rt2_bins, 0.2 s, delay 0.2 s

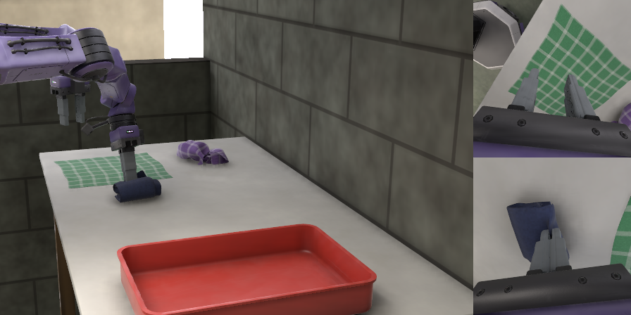R 448 99 42, 4 -35 -94, -13 93 -35, 4. L 343 358 141, 0 0 -100, 89 46 0, 40. Base. Camera 155 -1511 550, 32 91 -27, 94 -33 1

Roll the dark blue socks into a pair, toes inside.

0 127 128 128 128 128 128 114 128 128 128 128 128 128 146 128 128 128
